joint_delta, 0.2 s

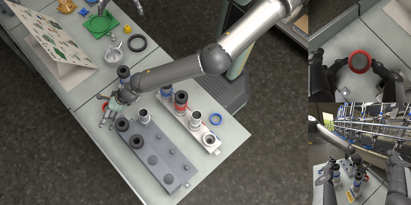R joints 4 29 22 137 -67 -2 143, 500 -152 398, 62 78 -7, 77 -60 21, 126, tips 0 -75 145, 23 74 147, 0 74 147, -23 74 147. L joints 85 6 -123 54 -27 9 -166, 737 -25 57, 36 -38 -85, -73 -69 1, 47, tips 0 33 144, 23 -89 139, 0 -31 146, -23 -89 139. Torso joints 831. Base. Camera 833 502 1256, -20 -32 -93, -76 65 -6

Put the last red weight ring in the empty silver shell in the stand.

R499500501500500500500500 L562523527591448461557485t500471490i500507504m500543481r500507504 B500500500
